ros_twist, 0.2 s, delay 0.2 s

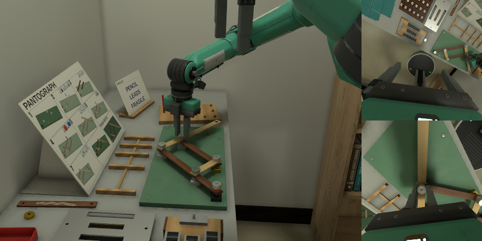R 490 -353 849, 0 -1 -100, -70 71 -1, 23. L 493 73 1237, 0 0 -100, 0 -100 0, 110. Base. Camera 723 699 1361, -20 -90 -40, -98 21 0

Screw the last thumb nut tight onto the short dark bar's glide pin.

right_twist: {linear: {x: 0.000, y: 0.000, z: 0.000}, angular: {x: -0.01, y: -0.01, z: -1.83}}
right_gripper: {position: 0.017}
left_twist: {linear: {x: 0.000, y: 0.000, z: 0.000}, angular: {x: 0.00, y: 0.00, z: 0.00}}
left_gripper: {position: 0.110}
cmd_vel: {linear: {x: 0.000, y: 0.000}, angular: {z: 0.00}}
